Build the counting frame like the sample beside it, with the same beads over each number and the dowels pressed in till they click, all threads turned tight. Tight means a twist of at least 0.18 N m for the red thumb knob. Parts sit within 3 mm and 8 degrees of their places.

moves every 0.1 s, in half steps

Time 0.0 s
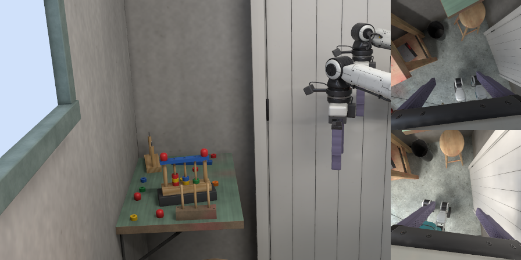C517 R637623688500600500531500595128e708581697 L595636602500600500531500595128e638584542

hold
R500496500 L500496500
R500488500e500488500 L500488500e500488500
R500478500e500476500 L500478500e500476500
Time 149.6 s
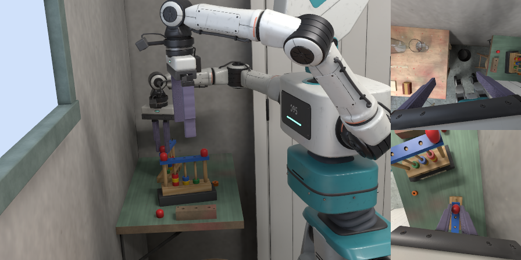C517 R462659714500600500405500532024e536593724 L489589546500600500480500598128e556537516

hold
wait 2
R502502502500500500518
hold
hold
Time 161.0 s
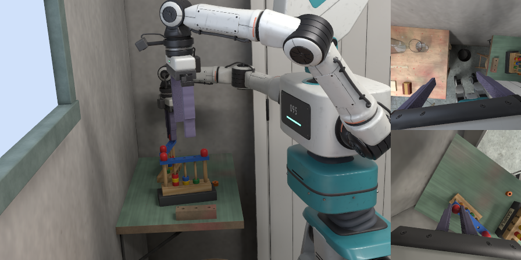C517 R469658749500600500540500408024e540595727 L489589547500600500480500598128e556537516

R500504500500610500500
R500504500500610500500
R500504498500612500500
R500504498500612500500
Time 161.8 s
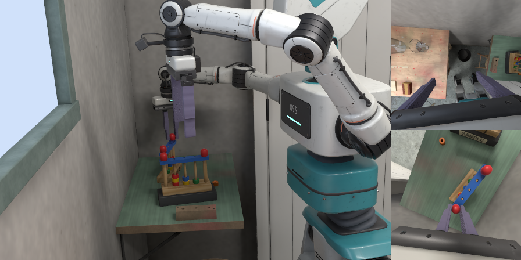C517 R469659749500600499402499481024e541595727 L489589547500600500480500598128e556537515

R500504498500610500500
R500504500500610500500
R500504500500610500500
R500504500500610500500
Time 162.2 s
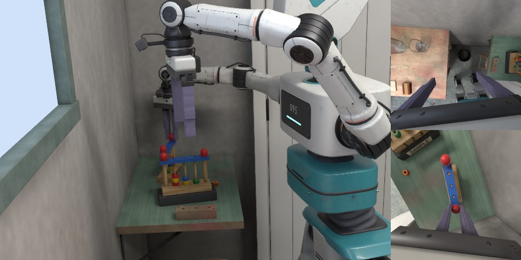C517 R469659749499600500421499561024e541596727 L489589546500600500480500598128e556537515

R498504500500610500500
R498504500500602500500
R500504500500586500500e502494500 Le500502500
R500504500500550500500
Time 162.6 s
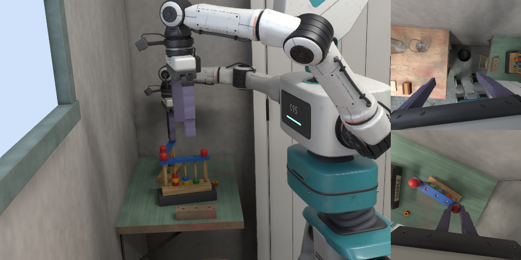C517 R469659749499600500484500599024e541595727 L489589547500600500480500598128e556537515

R500504500500518500500
hold
hold
R500504500500498500511
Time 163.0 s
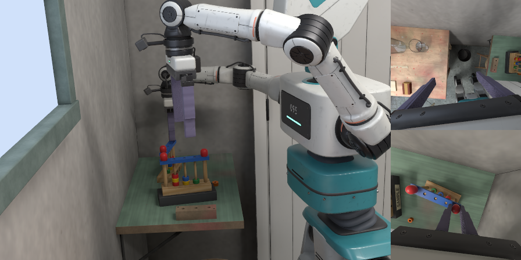C517 R469659749499600500492500600024e541595727 L489589547500600500480500598128e555537515

hold
hold
hold
R498498500500494500500
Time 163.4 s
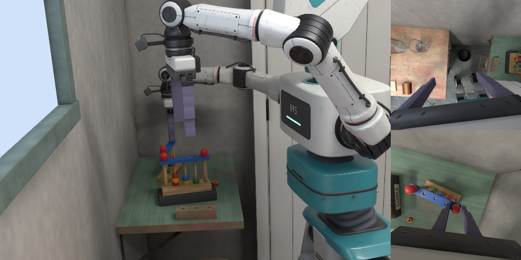C517 R469659749499600500491500600035e541595727 L489589547500600500480500598128e555537515

R498498500500470500500
R500498500500440500500
R500498500500414500500
R500498500500398500500
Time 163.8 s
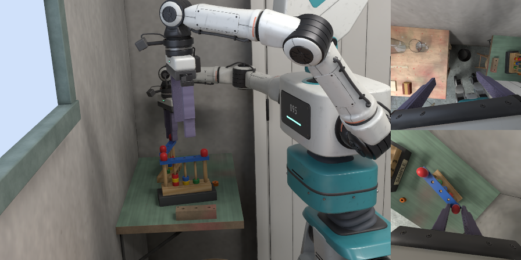C517 R469659749499600500443500582035e541595727 L489589547500600500480500598128e555537515

R500498500500392500500
R500496500500390500500
R500498500500390500500
R500498500500390500500
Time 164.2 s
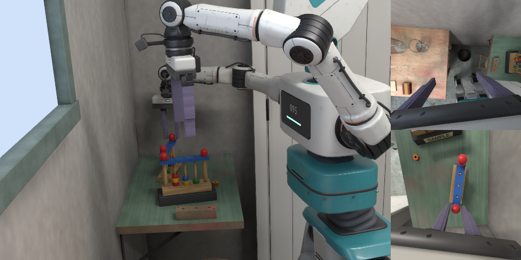C517 R469658749500600499401500512035e541595727 L489589547500600500480500598128e555537515

R500496500500390500500
R500498500500390500500
R500500500500390500500
R500500500500390500500e502492500 Le500502500
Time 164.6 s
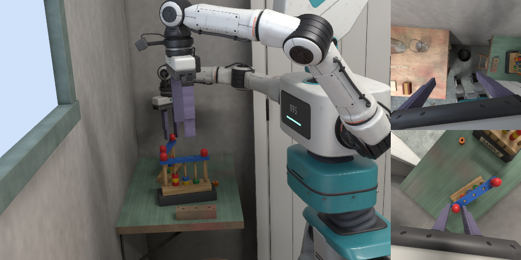C517 R469658749501600499425500434035e540596727 L489589547500600500480500598128e555537515

R500500500500390502500
R500498500500390502500
R502500500500392500500
R500500500500392500500
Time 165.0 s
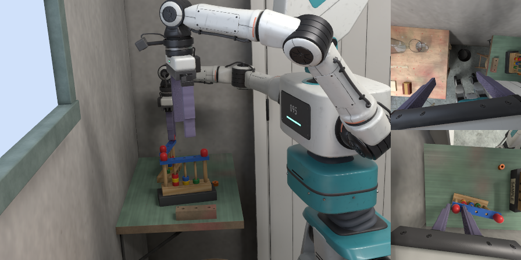C517 R469658749501600500499500400035e540595727 L489589547500600500479500598128e555537515

R500500500500390500500
R500500500500390500500
R500500500500390500500
R500500500500390500500
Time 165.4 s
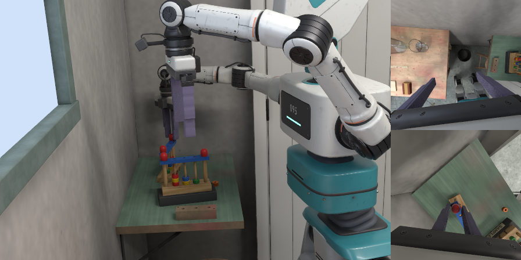C517 R469658749501600500575500433035e540595727 L489589547500600500480500598128e555537515

R500500500500390500500
R500500500500390500500
R500500500500390500500
R500500500500390500500e502494500 Le500502500
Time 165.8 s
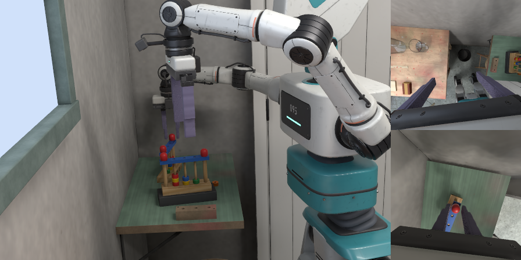C517 R469658749500600500599500512035e541596727 L489589547500600500480500598128e555537515

R500500500500390500500
R500500502500392500500
R500502500500400500500
R500500500500414500500
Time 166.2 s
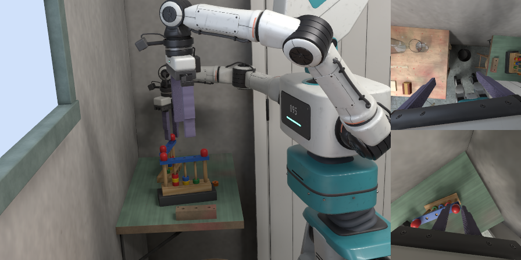C517 R469658749500600500562500579035e541595727 L489589547500600500480500598128e555538515

R500500500502450500500
R500500500502484500500
hold
hold
R500500500500500500465
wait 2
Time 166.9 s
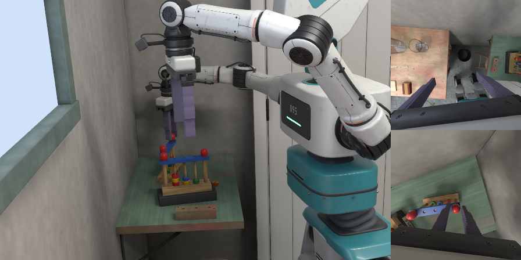C517 R469658749499600501549500587035e541595727 L489589547500600500480500598128e555538515

hold
hold
hold
R500502500500518500500
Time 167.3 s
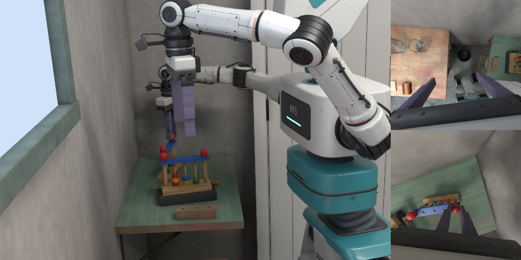C517 R469658749499600501551500586024e541595727 L489589547500600500480500598128e555538515

R500502500500546500500
R500504500500574500500
R500504500498594500500
R500504500498606500500
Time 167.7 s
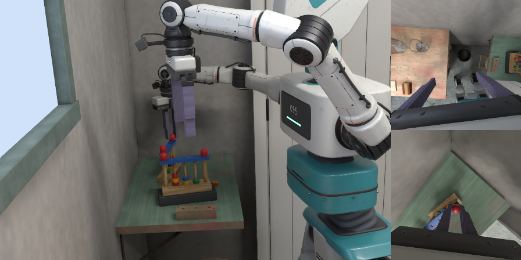C517 R469658749500600501591500542024e541595727 L489589547500600500480500598128e555538515

R500504500500610500500
R502504500500610500500e496494498
R502504500500610500500
R502504500500610500500
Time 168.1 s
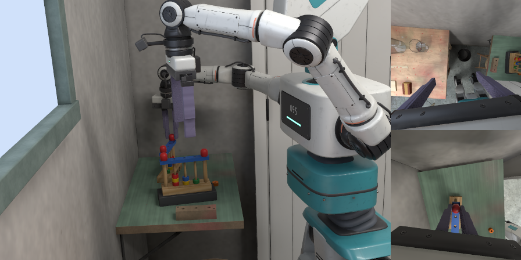C517 R469658749501600501591500460024e540595727 L489589547500600500480500598128e555538515

R500504500500610500500
R500504500500610500500
R500504500500610500500
R502504500500610500500
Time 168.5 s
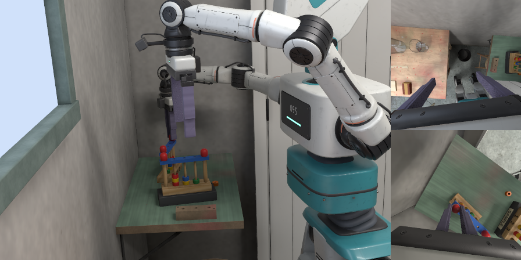C517 R469658749501600500540500408024e540595727 L489589547500600500480500598128e555538515

R502504500500610500500
R500504500500610500500
R500504500500610500500
R500504500500610500500e500496500
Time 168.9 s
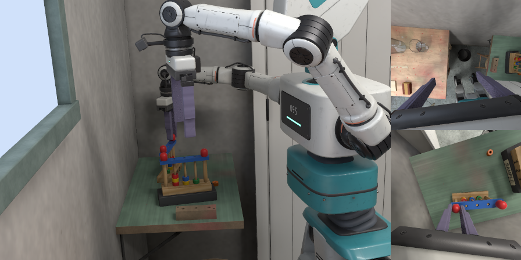C517 R469658749500600499449500414024e540596727 L489589547500600500480500598128e555538515

R500504500500610500500
R500504500500610500500
R500504500500610500500
R500504500500610500500
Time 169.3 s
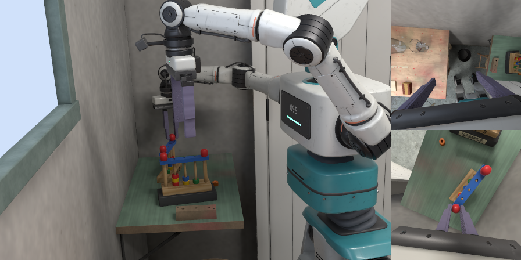C517 R469658749500600499402500481024e541595727 L489589547500600500480500598128e555537515

R500504500500610500500
R500504500500610500500
R500504500500610500500
R500504500500610500500
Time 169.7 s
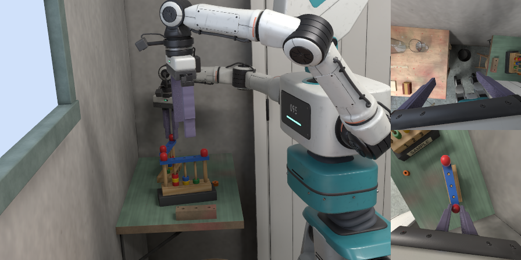C517 R469658749499600500421500561024e541596727 L489589547500600500480500598128e555537515

R500504500500610500500e502494500 Le500502500
R500504500500604500500
R500504500500596500500
R500504500500570500500
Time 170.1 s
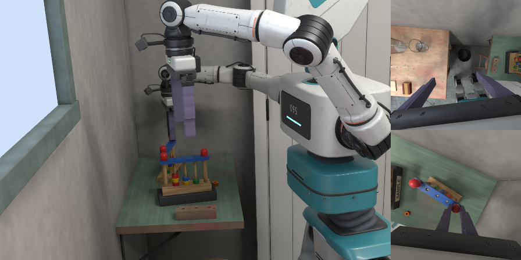C517 R469658749499600500478500597024e541595727 L489589546500600500479500598128e555537515

R500504500500532500500
hold
hold
R500504500500498500511
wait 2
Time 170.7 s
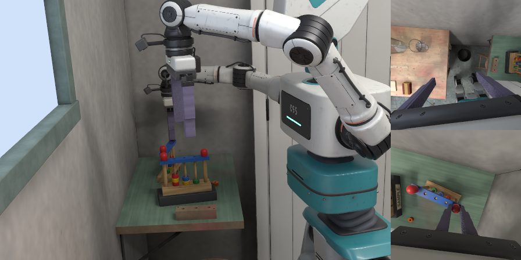C517 R469658749499600500492500600024e541595727 L489589547500600500480500598128e555537515

hold
hold
hold
R500498500500496500500
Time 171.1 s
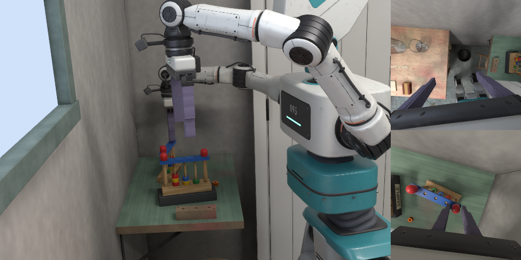C517 R469658749499600500491500600035e541595727 L489589547500600500480500598128e555537515

R500500500500470500500
R500500500500440500500
R500500500500414500500
R500498500500398500500
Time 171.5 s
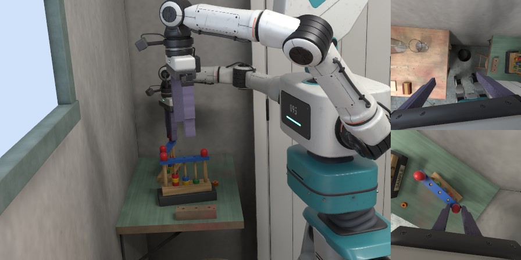C517 R469658749499600500452500588035e541595727 L489589547500600500480500598128e555537515

R500498500500392500500
R500500500500390500500
R500500500500390500500
R500500500500390500500
